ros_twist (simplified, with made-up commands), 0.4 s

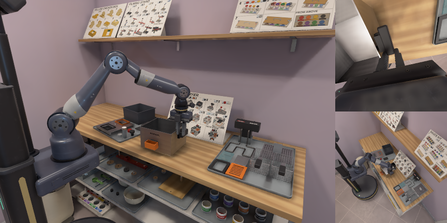R 470 -382 130, 0 0 -100, 8 -100 0, 21. Base. Camera -357 -882 563, 78 55 -31, 58 -82 0

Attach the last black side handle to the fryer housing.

twist: {linear: {x: -0.001, y: 0.000, z: -0.023}, angular: {x: 0.00, y: 0.00, z: 0.00}}
gripper: {position: 0.000}
cmd_vel: {linear: {x: 0.000, y: 0.000}, angular: {z: 0.000}}
